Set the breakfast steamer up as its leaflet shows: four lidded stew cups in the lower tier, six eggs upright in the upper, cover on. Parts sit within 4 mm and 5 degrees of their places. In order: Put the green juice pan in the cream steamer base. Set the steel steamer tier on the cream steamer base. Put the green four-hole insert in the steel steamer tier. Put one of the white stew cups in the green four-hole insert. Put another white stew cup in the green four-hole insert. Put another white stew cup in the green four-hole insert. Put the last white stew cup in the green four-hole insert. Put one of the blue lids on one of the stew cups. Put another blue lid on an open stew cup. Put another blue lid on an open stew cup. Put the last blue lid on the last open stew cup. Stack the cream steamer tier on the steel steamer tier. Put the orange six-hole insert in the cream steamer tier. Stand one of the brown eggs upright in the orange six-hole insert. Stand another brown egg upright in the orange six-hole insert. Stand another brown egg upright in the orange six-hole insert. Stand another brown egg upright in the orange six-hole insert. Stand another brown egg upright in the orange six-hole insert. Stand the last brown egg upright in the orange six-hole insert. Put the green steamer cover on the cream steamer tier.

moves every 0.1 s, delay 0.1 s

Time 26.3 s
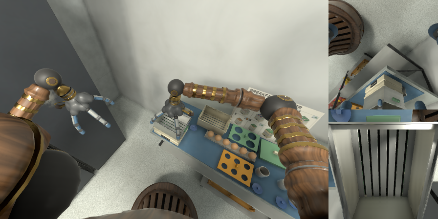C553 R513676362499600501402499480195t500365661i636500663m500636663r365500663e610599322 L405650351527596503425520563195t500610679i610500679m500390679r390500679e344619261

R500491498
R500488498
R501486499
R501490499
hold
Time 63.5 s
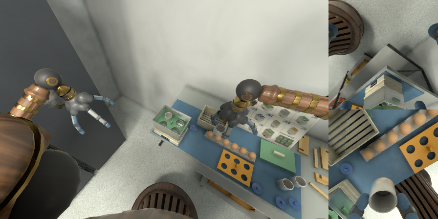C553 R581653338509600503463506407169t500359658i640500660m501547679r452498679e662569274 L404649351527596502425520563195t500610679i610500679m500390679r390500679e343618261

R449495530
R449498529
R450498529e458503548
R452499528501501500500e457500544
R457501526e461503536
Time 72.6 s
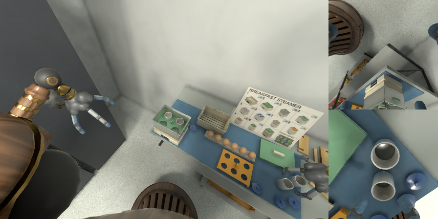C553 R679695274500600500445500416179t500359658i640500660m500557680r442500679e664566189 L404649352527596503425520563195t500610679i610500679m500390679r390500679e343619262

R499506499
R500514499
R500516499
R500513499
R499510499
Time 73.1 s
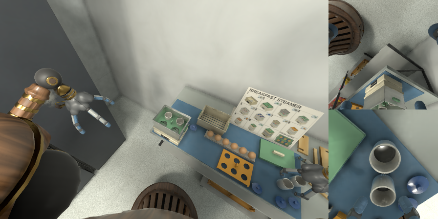C553 R679701274500600500445500416179t500359658i640500660m500557680r442500679e665571190 L404649352527596503425520563195t500610679i610500679m500390679r390500679e343619262

R499507499
hold
hold
R500500499
R500500499
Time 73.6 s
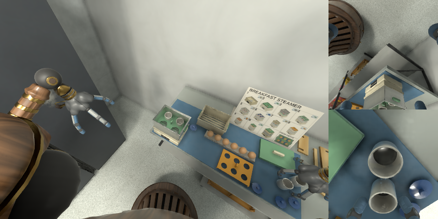C553 R679704274500600501445500416179t500359658i640500660m500557680r442500679e665573190 L404649351527596503425520563195t500610679i610500679m500390679r390500679e343619262

hold
hold
Rm500495500r505500500
hold
Rm500495500
Rm500495500r505500500
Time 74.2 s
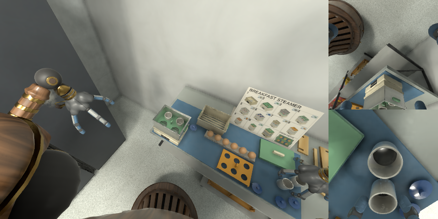C553 R679704274500600501445500416175t500359658i640500660m500553680r446500679e665573190 L404649351527596503425520563195t500610679i610500679m500390679r390500679e343619262

Rm500495500r505500500
Rm500495500r505500500
Rm500495500r505500500
Rm500495499r506501499
Rm499493498r506502498
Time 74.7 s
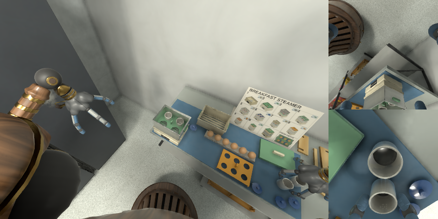C553 R679704274500600501445500416169t500359658i640500660m501547680r452499680e665573190 L404649351527596503425520563195t500610679i610500679m500390679r390500679e343619262

Rm498493498r507502498
Rm496494498r507503498
Rr506504499
R499497499m496496499r505504499
R499489499500501500500m498497499r503502499e501490502
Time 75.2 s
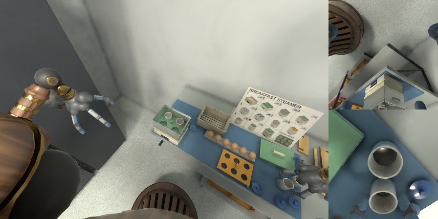C553 R679704274500600501445500416167t500359658i640500660m502546679r453499679e665573190 L404649352527596503425520563195t500610679i610500679m500390679r390500679e343619262

R498478500500502500500
R495465502500504500500
R488456503500507500500
R479451508500510500500
R469450512499512500500e499468504
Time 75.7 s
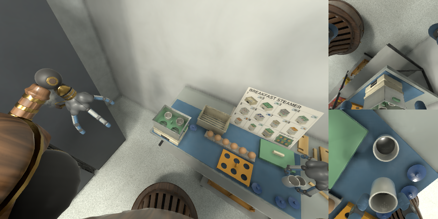C553 R674685276501600501436501423168t500359658i640500660m502546679r453499679e664560187 L404650352527596503425519563195t500610679i610500679m500390679r390500679e343619262

R461455515499513500500e500470509
R455461518500513500500e501477512
R450468520500514501500e503484516
R447473521500515501500e506489522
R445478521500516501500e507493529
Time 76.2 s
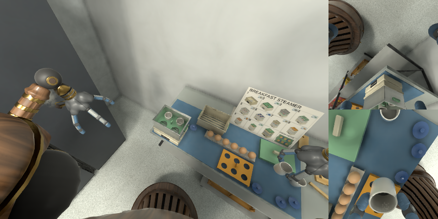C553 R653666285502600500420502441168t500359658i640500660m502546679r453499679e664548192 L404649352527596503425520563195t500610679i610500679m500390679r390500679e343619262

R444481522500516501500e508496536
R443485522500516501500
R443486522499517501500
R443489523499517501500
R443491523500517500500e505508561
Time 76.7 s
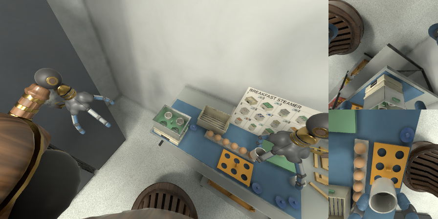C553 R619656299502600499404502473168t500359658i640500660m502546679r453499679e670548218 L404649351527596503425519563195t500610679i610500679m500390679r390500679e343619262

R442492522500517500500e501508566
R442493522500518501500e497511567
R442495522500518501500e492513570
R442496522500517501500e487514571
R442497522500517500500e481514573
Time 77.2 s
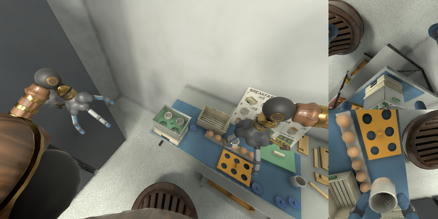C553 R591653311503600498400503503168t500359658i640500660m502546679r453499679e669552248 L404650351527596502425519563195t500610679i610500679m500390679r390500679e343619262

R443498522500517500500e476513571
R443498522500516501500e470515567
R443499522500515501500e465515564
R443499522500515501500e462512560
R443499522500515501500e458511556
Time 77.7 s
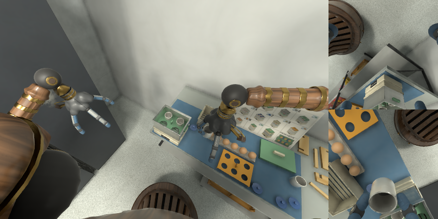C553 R559652324503600496406504534168t500359658i640500660m502546679r453499679e654559287 L404649351527596502425520563195t500610679i610500679m500390679r390500679e343619261

R444499522500514501500e456510551
R446500521501512501500e455509545
R450501519501511501500
R456504516501509501500
R465507513501507501500
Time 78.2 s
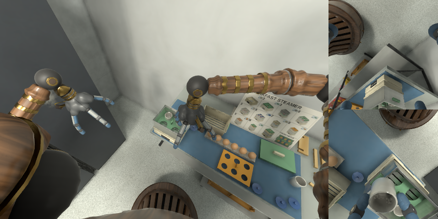C553 R529653336502600495418504556168t500359658i640500660m502546679r453499679e630564314 L405650351527596502425520563195t500610679i610500679m500390679r390500679e344619261

R474511510501505501500e474509517
R485513506501504501500
R493513503501503501500
R498509500
hold
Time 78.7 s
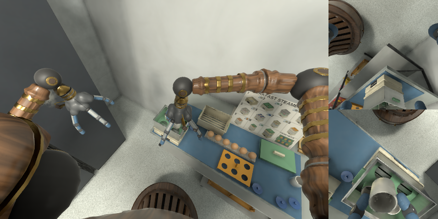C553 R519660340501600495423504563168t500359658i640500660m502546679r453499679e618570323 L405649351527596503425520563195t500610679i610500679m500390679r390500679e344619261

hold
hold
hold
hold
hold
R502499498
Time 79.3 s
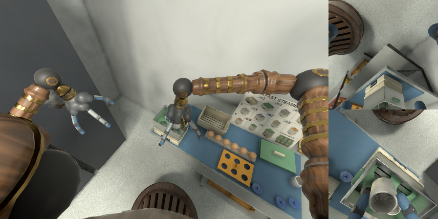C553 R519660340501600495423503563168t500359658i640500660m502546679r453499679e618570323 L405650351527596503425520563195t500610679i610500679m500390679r390500679e344619261

hold
hold
hold
R500506499502501500500
R500514499503503500500
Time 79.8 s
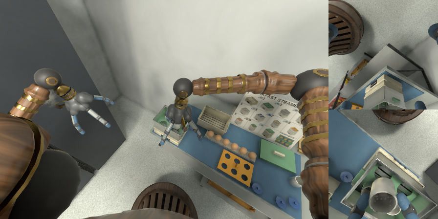C553 R519660340501600496423503563168t500359658i640500660m502546679r453499679e619570322 L405649351527596503425520563195t500610679i610500679m500390679r390500679e344619261

R500520498503503500500
R500524498e497513501
R500526498e496514501
R501525499501500500500e498515500
R501523498e498513500
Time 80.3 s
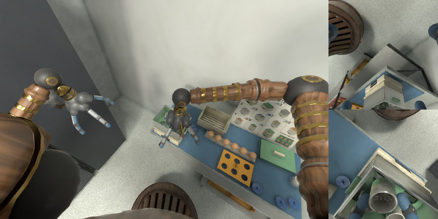C553 R518673340501600499425502566168t500359658i640500660m502546679r453499679e617577323 L405650351527596503425520563195t500610679i610500679m500390679r390500679e344619261

R501519498
R501515498
R500512497
R500509497
R501506498
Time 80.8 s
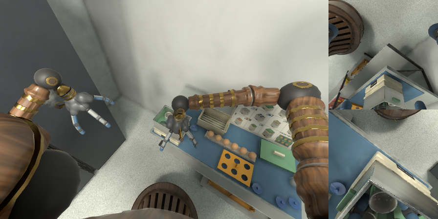C553 R518683340501600499425501566168t500359658i640500660m502546679r453499679e616583323 L405649351527596503425520563195t500610679i610500679m500390679r390500679e344619261

hold
R500500499
R500499499
hold
Rm500510500r490500500
hold
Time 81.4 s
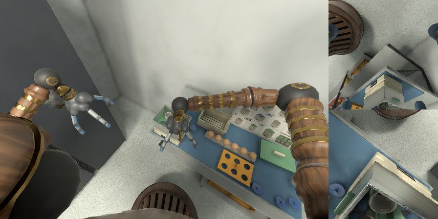C553 R518684340501600499425501566168t500359658i640500660m502546679r453499679e616584322 L405649351527596503425520563195t500610679i610500679m500390679r390500679e344619261

Rm500509500
Rm499507500r493500500
Rm499503500r498501500
hold
hold
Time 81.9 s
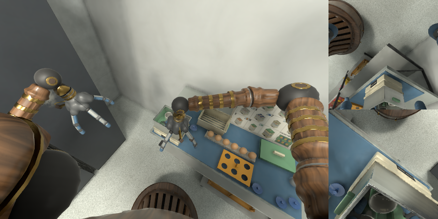C553 R518684340501600499425501566180t500359658i640500660m501558679r442500679e616584322 L405649351527596503425520563195t500610679i610500679m500390679r390500679e344619261

hold
Rr501500500
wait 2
R501487499
R502474498
R507463496500502500500e509477498
R515458493500504500500e517473493
R532464487500506500500e530477482
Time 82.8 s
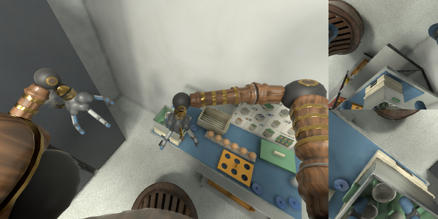C553 R520672339501600500426501567180t500359658i640500660m501558679r443500679e621575321 L405650351527596502425520563195t500610679i610500679m500390679r390500679e344619261

R548476480500508500500e545482469
R557487476499509500500e551487460
R560494475499510500500e550491454
R559498475499511500500e547492450
R558500476500512499500e544491447
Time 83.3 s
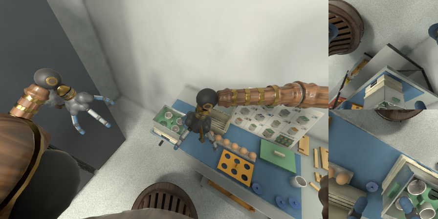C553 R544662329500600500436500577180t500359658i640500660m501558679r443500679e642569303 L405649351527596503425520563195t500610679i610500679m500390679r390500679e343619261

R558500476500513499500e542492441
R559500475499513500500e537492436
R559500475499513500500e533490433
R559500475499513499500e527488433
R559500476500513499500e522488430
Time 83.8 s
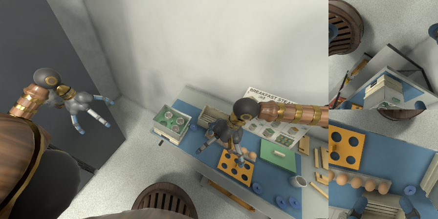C553 R575662316499600500457500590180t500359658i640500660m501558679r443500679e664563268 L404649351527596503425520563195t500610679i610500679m500390679r390500679e343619261

R558500475500514499500e516488430
R558499476500514499500e511487430
R558500476499514500500e505488433
R557501476499514500500e501489436
R557501476500514499500e496490442
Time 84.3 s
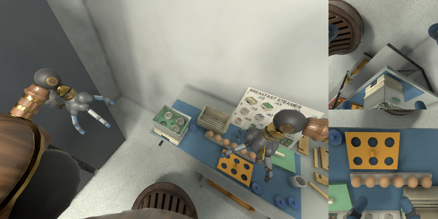C553 R607662303499600500482500598180t500359658i640500660m501558679r443500679e671557229 L404650351527596503425520563195t500610679i610500679m500390679r390500679e343619262

R557502476500514499500e494492444
R558504476500514499500e491495452
R558506476500513499500e490497458
R557508476500513499500e490498462
R556510476500513499500e491501468
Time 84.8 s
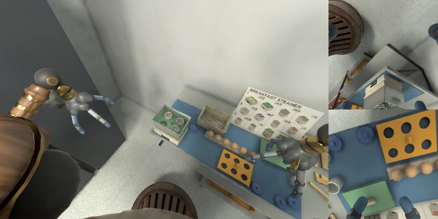C553 R639664290499600500508500600180t500359658i640500660m501558679r443500679e667554199 L404649351527596503425520563195t500610679i610500679m500390679r390500679e343619262

R555514477500512499500e492506473
R554519478500512499500e494508481
R551524478500511499500e497498494
R546530481500510499500e500501499
R539535484500509499500e501515498
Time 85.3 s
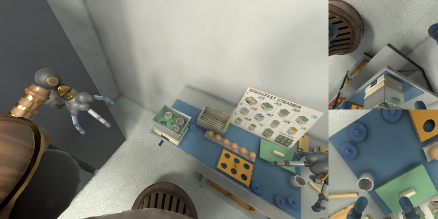C553 R669674278499600500531501595180t500359658i640500660m501558679r443500679e663555186 L404650352527596503425519563195t500610679i610500679m500390679r390500679e343619262

R526535489500507499500e502524501
R515533493500505499500e502525502
R507528496501504499500e502520503
R502521498
R500511499500501499500
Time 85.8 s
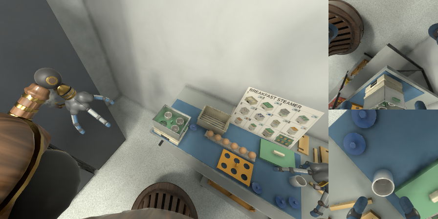C553 R682692272499600500542501591180t500359658i640500660m501558679r443500679e663566187 L404649352527596503425519563195t500610679i610500679m500390679r390500679e343619262

hold
R499498500
hold
hold
hold
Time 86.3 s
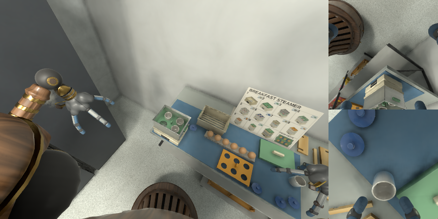C553 R682696272500600500543500590180t500359658i640500660m501558679r443500679e664568187 L404650352527596503425520563195t500610679i610500679m500390679r390500679e343619262

R499499500
R498499500
hold
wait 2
R499507499
R499514499
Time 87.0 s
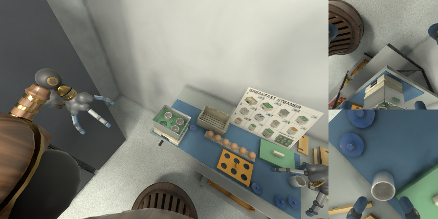C553 R682696272500600500543500590180t500359658i640500660m501558679r443500679e664568187 L404650352527596503425520563195t500610679i610500679m500390679r390500679e343619262

R500516500
R500514499
R499511499
R499507499
hold
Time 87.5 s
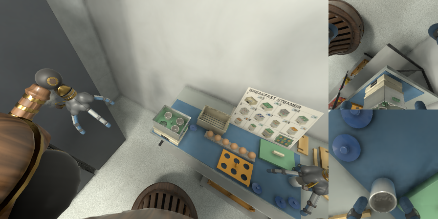C553 R682704272499600500543500590180t500359658i640500660m501558679r443500679e664574189 L404650352527596503425519563195t500610679i610500679m500390679r390500679e343619262

hold
hold
Rm499496501r504500501
hold
Rm500496500r504500500
Rm500495500r506500500
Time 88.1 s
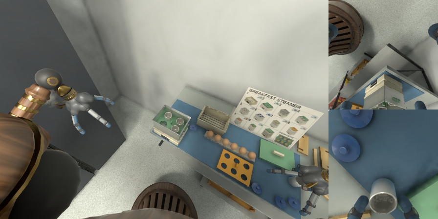C553 R682704272500600500543500590176t500359658i640500660m500555680r446500680e664575189 L404650352527596503425520563195t500610679i610500679m500390679r390500679e343619262

Rm500494499r506500499
hold
Rm500495499r505500499
Rm500495500r505501500
Rr505501499
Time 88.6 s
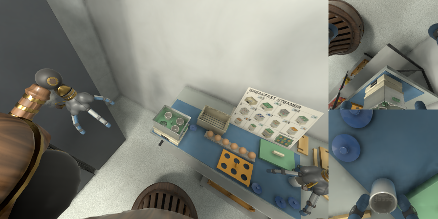C553 R682704272500600500543500590171t500359658i640500660m500549679r452499679e664575189 L404650352527596503425520563195t500610679i610500679m500390679r390500679e343619262

Rm499495500r506502499
R499500499m498494499r507502498
Rm496493498r507503498
R499498499m496495499r505503499
R499489499m497496499r503503499
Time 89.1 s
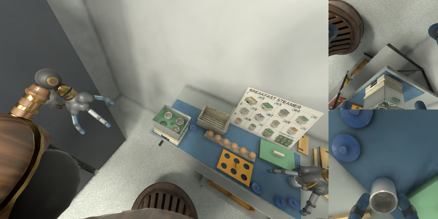C553 R682704272500600500543500590169t500359658i640500660m501547680r454499679e664575189 L404650352527596503425520563195t500610679i610500679m500390679r390500679e343619262

R498477500m497497499e500483497
R494463502e500473497
R487454504r504502499e499467497
R477449509e498465497
R467450514e499468503
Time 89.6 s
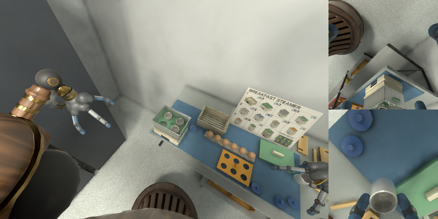C553 R678688274500600500543500590169t500359658i640500660m501548680r453499679e663565187 L404651352527596503425519563195t500610679i610500679m500390679r390500679e343620262

R458455518e500472508
R453461520e502476514
R448469522e504482520
R446473523e505486524
R443478524500500502500e507492530
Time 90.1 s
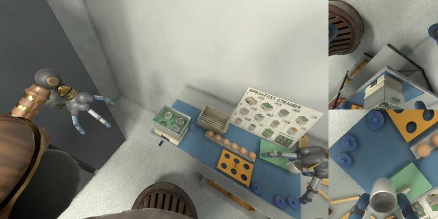C553 R654665285501600500543500590169t500359658i640500660m501547680r453499679e664549192 L404650352527596503425520563195t500610679i610500679m500390679r390500679e343619262

R443481524e508495535
R442484525e509498541
R441487525e509502546
R441489525e507503554
R441492525e506505557
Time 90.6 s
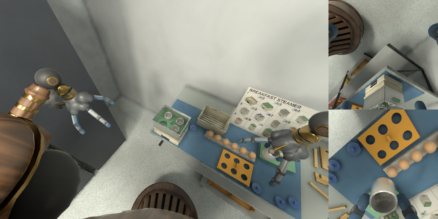C553 R623656299500600500544500590169t500359658i640500660m501547680r453499679e668545212 L404650351527596503425519563195t500610679i610500679m500390679r390500679e343619262

R442493525e502507562
R441494525500499502500e498509565
R441494525e493509568
R441496524e487510571
R441497524e482511571
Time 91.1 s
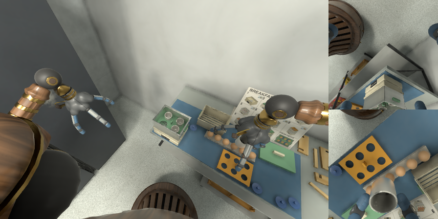C553 R590653314498600499543501590169t500359658i640500660m501547680r453499679e668549247 L404649351527596502425519563195t500610679i610500679m500390679r390500679e343619262

R442498525e475512571
R442499525e470512569
R442499524e468511564
R442499524e464511560
R442499524e459510557
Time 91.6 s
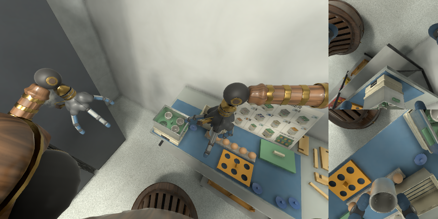C553 R558652328498600499543501590169t500359658i640500660m501547680r453499679e654554286 L404650351527596502425520563195t500610679i610500679m500390679r390500679e343619261

R442499524e456509553
R442499525501500502500e454509547
R442499525e451509543
R442499524e450508539
R443499524501499501500e449507535
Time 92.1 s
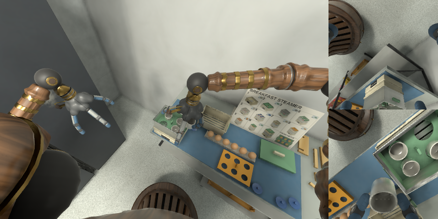C553 R523652344497600499543502590169t500359658i640500660m501547680r453499679e623560319 L404650351527596502425520563195t500610679i610500679m500390679r390500679e344619261

R444499524e447507531
R449500523e449507526
R454503520e455508520
R463506516e462510515
R472511512e472514510
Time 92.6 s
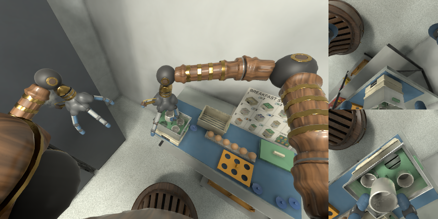C553 R497654355497600499543502590169t500359658i640500660m501547680r453499679e601562331 L405650351527596502425520563195t500610679i610500679m500390679r390500679e344619261

R483513508e482510506
R493516504e490510503
R499508502501500501500
hold
hold
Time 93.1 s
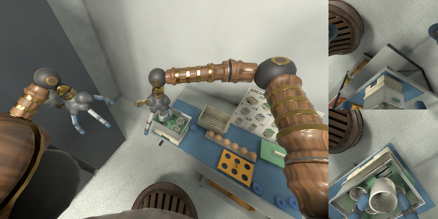C553 R490660358497600499543502590169t500359658i640500660m501547680r453499679e592567334 L405649350527596503425520563195t500610679i610500679m500390679r390500679e344619261

hold
hold
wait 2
R502499498
hold
hold
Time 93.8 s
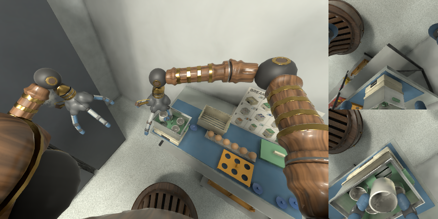C553 R491659358496600499543502590169t500359658i640500660m501547680r453499679e592567334 L405649351527596502425520563195t500610679i610500679m500390679r390500679e344619261

hold
R501506498500499500500
R501514498501499499500
R500521499501499499500
R500524499e494514501
